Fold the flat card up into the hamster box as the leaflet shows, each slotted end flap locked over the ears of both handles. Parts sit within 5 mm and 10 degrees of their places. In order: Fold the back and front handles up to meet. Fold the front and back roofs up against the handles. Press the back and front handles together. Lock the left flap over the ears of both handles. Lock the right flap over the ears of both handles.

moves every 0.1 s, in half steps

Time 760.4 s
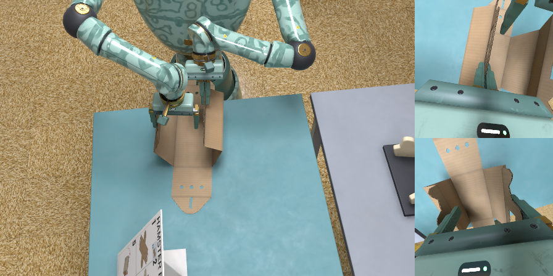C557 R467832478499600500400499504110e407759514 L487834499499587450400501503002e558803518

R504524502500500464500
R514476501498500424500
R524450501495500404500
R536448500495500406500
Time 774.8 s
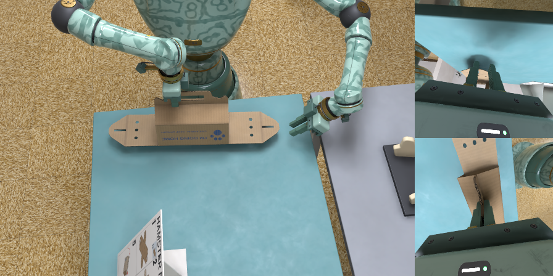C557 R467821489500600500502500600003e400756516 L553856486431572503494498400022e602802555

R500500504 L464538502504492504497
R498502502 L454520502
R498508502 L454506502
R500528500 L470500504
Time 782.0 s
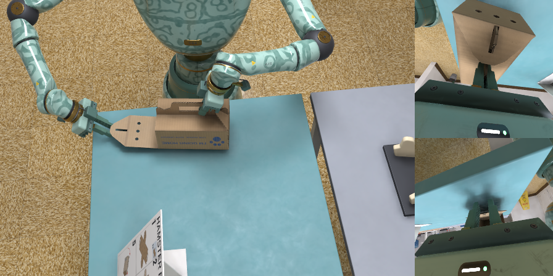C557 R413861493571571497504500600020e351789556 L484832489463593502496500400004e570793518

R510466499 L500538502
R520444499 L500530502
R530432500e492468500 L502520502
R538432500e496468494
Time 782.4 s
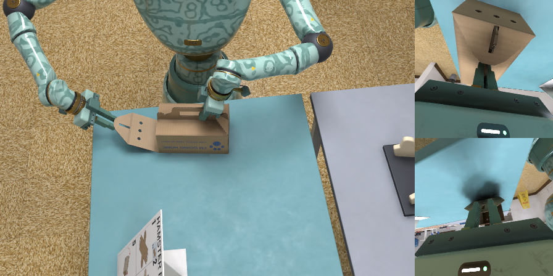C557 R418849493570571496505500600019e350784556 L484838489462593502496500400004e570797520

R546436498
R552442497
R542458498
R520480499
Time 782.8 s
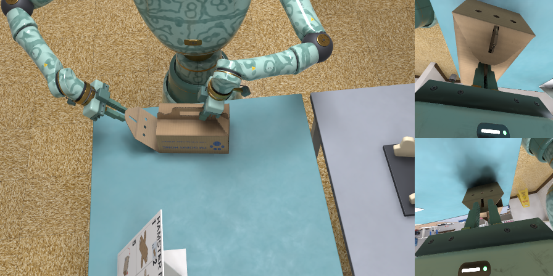C557 R428838493570571497504500600019e350780553 L484838489462593502496500400004e570797520

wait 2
R500500500
hold
R506496500
R528482497
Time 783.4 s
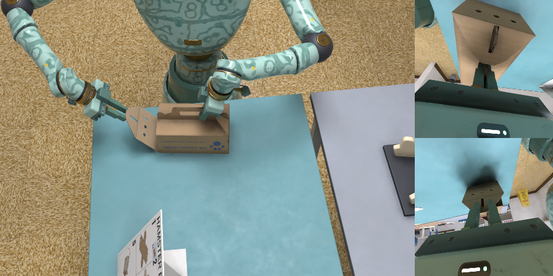C557 R428838492571571497504500600019e350780553 L484838489462593502496500400004e570797520

R552468493
R568466492
R570474494
R568484496
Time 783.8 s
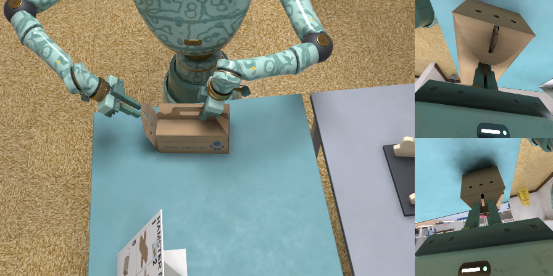C557 R441832491571571497504500600019e355779546 L484838489462593502496500400004e570797520

R562492499
R550498499
R538502498
R528506499
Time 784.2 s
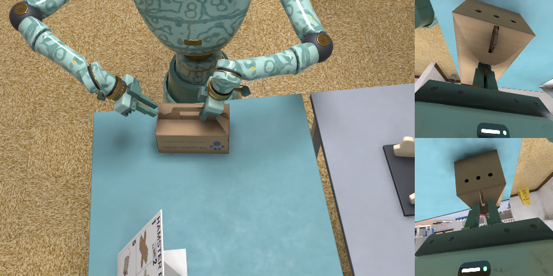C557 R452831491571571497504500600019e360780540 L484838489462593502496500400004e570797520

R524510499
R522512499
R518512499
R514510499
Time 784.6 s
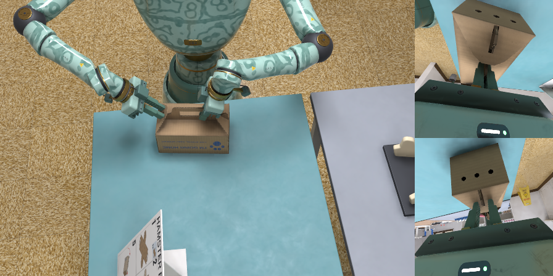C557 R457833491571570497504500600019e362781537 L484838489462593502496500400004e570797520

R508508500
hold
hold
R496496502
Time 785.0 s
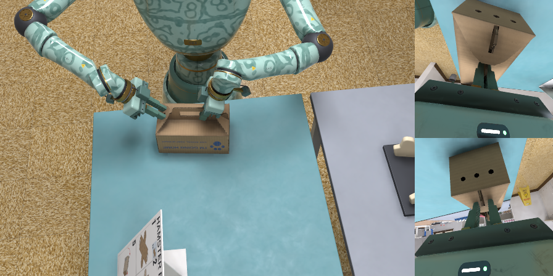C557 R458834490571570497504500600019e363782537 L484838489462593502496500400004e570797520

R486486503
R474472501
R466466502
R478476503
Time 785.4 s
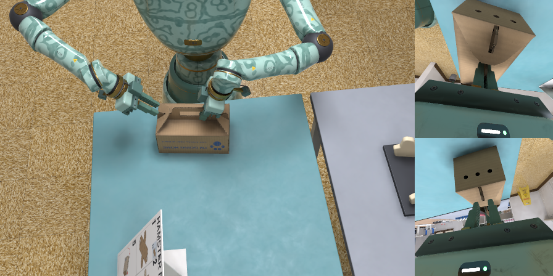C557 R452828491571570497505500600019e360779540 L484838489462593502496500400004e570797520

hold
R500498500
hold
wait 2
L500504500500500498526
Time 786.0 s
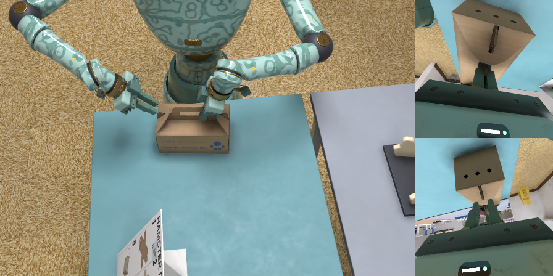C557 R452828491571570497504500600019e359779540 L484838489462593502496500400004e570797520

hold
hold
hold
R486488503 L506478502
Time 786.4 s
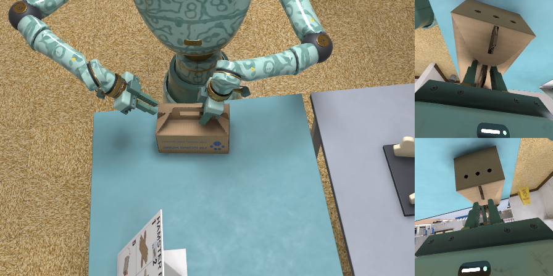C557 R452828491571570497504500600019e359779540 L484838489463593502496501400030e569797520

R464464502 L520442501
R448444503 L536416500
R438436505 L552408499
R440440505 L558418499
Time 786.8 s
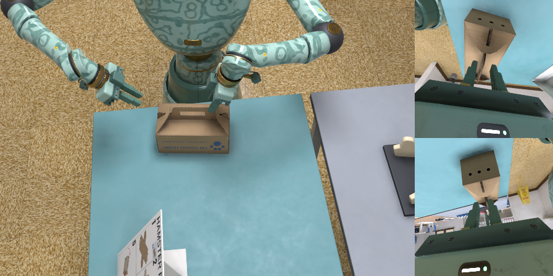C557 R441818491571571496505500600019e353774547 L491823489463593501496500400030e576787520

R452448505 L554440499
R468466504 L540466498
R486486501 L518486499
R498496500 L504496500500500500500
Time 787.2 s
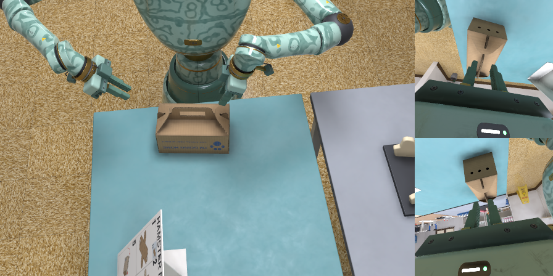C557 R434810492571571497504500600019e351771551 L500815489463593501496500400030e582782522

hold
hold
hold
hold
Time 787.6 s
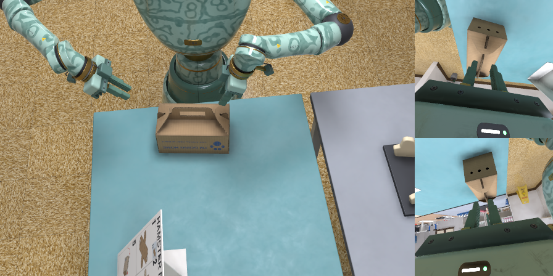C557 R434810492571571497504500600019e351771551 L500815489463593501496500400030e582782522

L500500502
hold
hold
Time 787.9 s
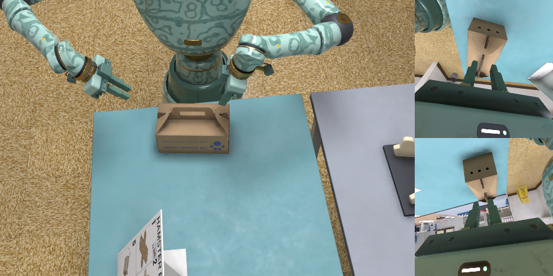C557 R434810492571571497504500600019e351771551 L500815489463593501496500400030e582782522

hold
hold
hold
hold
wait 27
done
